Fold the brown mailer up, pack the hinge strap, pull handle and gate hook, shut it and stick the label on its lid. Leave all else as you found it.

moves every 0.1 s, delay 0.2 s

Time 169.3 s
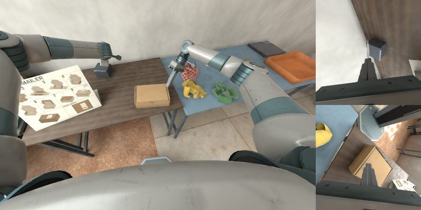C557 R515637379459584464437445445000e596575337 L397617427452561563499571429000e384539322 E494557

L573499457500497500500e538498518
L573499457500497500500
L573499457499497500500
L572499458499497500500
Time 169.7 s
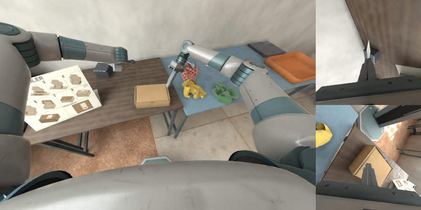C557 R515637379459584464437445445000e596575337 L420617414450561561501571430000e393537326 E494557

L572499458500497500500
L572499457500497500500
L572499457500497501500
L572499457500497500500e565503512
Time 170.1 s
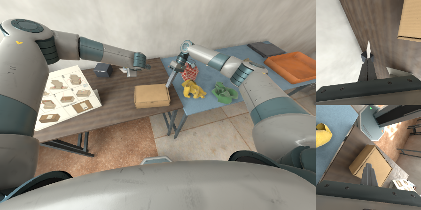C557 R515638379459584464437445445000e596575337 L443617401448562560503571429000e407538332 E494557

L572499458500497500500e574493509
L572498458500497500500e580482504
L571498458500497500500e582481500
L564498461500497500500e577482495
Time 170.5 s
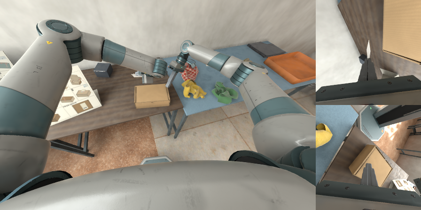C557 R514638379459584464437445445000e595575337 L466617388446561558505571430000e426539336 E494557

L554498467
L535499477
L518499487
hold
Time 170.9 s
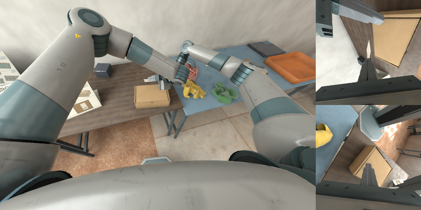C557 R514638380459584464437445445000e595575337 L487616376444561557506571430000e450533335 E494557

hold
hold
hold
L499506498500499500500
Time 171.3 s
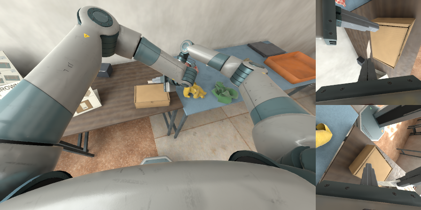C557 R514637380459584464437445445000e595575337 L492616373444561556507571430000e455533334 E494557

L499514497
L498520497
R497500501 L499523496
R484504507 L500524490
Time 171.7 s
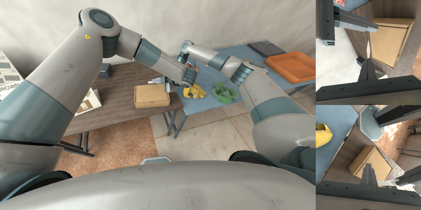C557 R514637380459584464437445445000e595575337 L492618373444561556507571430000e455534335 E494557

R468508514 L501526482
R455508512e452501514 L501529477
R451505505 L501532476
R458504499 L500532480
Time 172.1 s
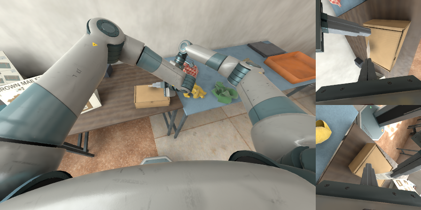C557 R511639382458584464437445445000e590576338 L492625371444561556508571430000e457540335 E494557

R468506496 L501530484
R481510496 L501524489
R490514498 L501518493
R496513499 L500511496
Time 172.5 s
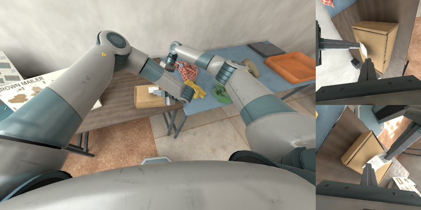C557 R497641383459584464437445445000e579576341 L492636364444561556507571430000e460548334 E494557

R498511499 L500505498500500500514
hold
R499506498
hold
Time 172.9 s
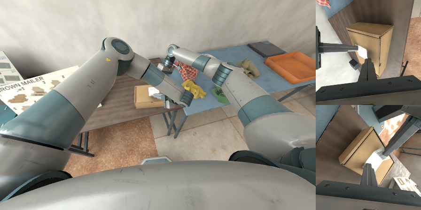C557 R495645383459584464437445445000e577578341 L492641363444561556508571430000e461552334 E494557

L499499499
hold
hold
hold
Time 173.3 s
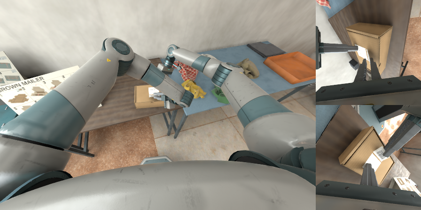C557 R495645383458583464437445445000e576579342 L493641363444561556507571430014e461552334 E494557

hold
L497499500
hold
hold
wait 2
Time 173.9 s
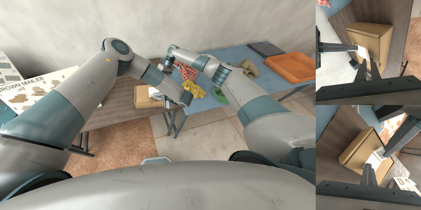C557 R495645383458583464437445445000e576579342 L492641363443561556508571430014e461552334 E494557

L500492488
L502484477
L503477473
L501475478500501499494
L495482498500505495500
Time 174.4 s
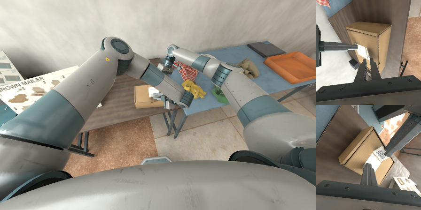C557 R495645383458583464437445445000e576579342 L492640361444561556507571430014e461551334 E494557

L488493518501510490491
L485502533501514486500
L484509538501516484500
L487513540502517483500
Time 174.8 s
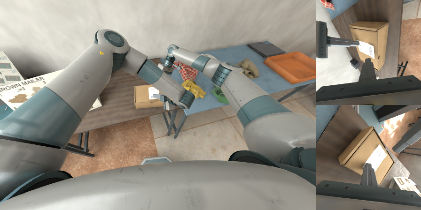C557 R495645383458583464437445445000e576579342 L492634358449563558507571430000e456545336 E494557

L489516540502517483500
L492518540502517483500
L493519537502516484500
L496520525501512488500
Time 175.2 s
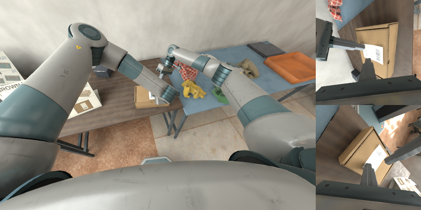C557 R495645383458583464437445445000e576579342 L488637371472569567508571430000e438543337 E494557

L499519510
L503514492e496510500
Re495501501 L507508479
L510504469
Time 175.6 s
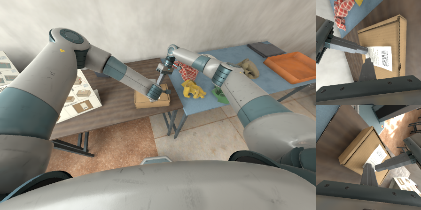C557 R495645383458583464437445445000e577579342 L487644380491571570508571430000e424546336 E494557

L512504462
L512504461
L512504462
L509504471
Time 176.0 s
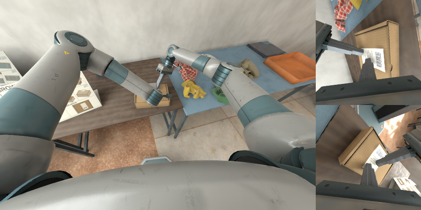C557 R495645383458583463437445445000e576579342 L489645374492569572508572431000e427548337 E494557

L505503481
hold
R499505500501500499500
hold
